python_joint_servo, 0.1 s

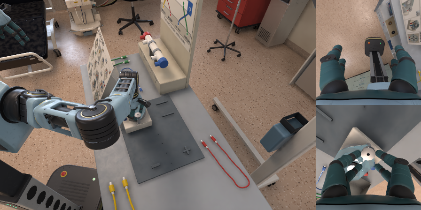R joints 50 119 -68 125 -82 68 27, 278 -477 123, 0 1 -100, -95 33 1, 30, tips 19 -23 131, 19 23 131, -19 23 131, -19 -23 131. L joints 105 35 -73 94 -75 115 -26, 446 138 356, 0 0 -100, 0 -100 0, 112, tips 19 66 131, 19 -66 131, -19 -66 131, -19 66 131. Torso joints 737. Base. Camera -233 -677 848, 62 10 -78, 16 -99 0
right.servo_j([0.880, 2.079, -1.195, 2.177, -1.434, 1.192, 0.467])
right.gripper.move(0.030)
right.move_thumb(0.019, -0.023, 0.131)
right.move_index(0.019, 0.023, 0.131)
right.move_middle(-0.019, 0.023, 0.131)
right.move_ring(-0.019, -0.023, 0.131)
left.servo_j([1.828, 0.617, -1.266, 1.642, -1.307, 1.999, -0.455])
left.gripper.move(0.112)
left.move_thumb(0.019, 0.066, 0.131)
left.move_index(0.019, -0.066, 0.131)
left.move_middle(-0.019, -0.066, 0.131)
left.move_ring(-0.019, 0.066, 0.131)
torso.move(0.737)
base.move(0.000, 0.000, 0.000)

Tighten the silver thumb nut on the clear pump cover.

right.servo_j([0.921, 2.116, -1.243, 2.206, -1.442, 1.188, -0.220])
right.gripper.move(0.031)
right.move_thumb(0.019, -0.024, 0.131)
right.move_index(0.019, 0.022, 0.131)
left.servo_j([1.827, 0.617, -1.266, 1.643, -1.307, 1.998, -0.455])
